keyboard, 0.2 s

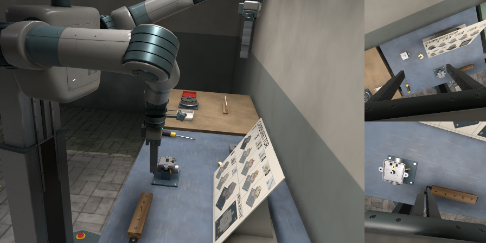R -64 554 935, 0 100 0, 0 0 -100, 7. L 236 159 1096, 0 100 0, -29 0 -96, 128. Base. Camera 660, 2 37 93, 100 -6 0

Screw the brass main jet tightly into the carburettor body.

R> d11 r13 w27 q20 x7
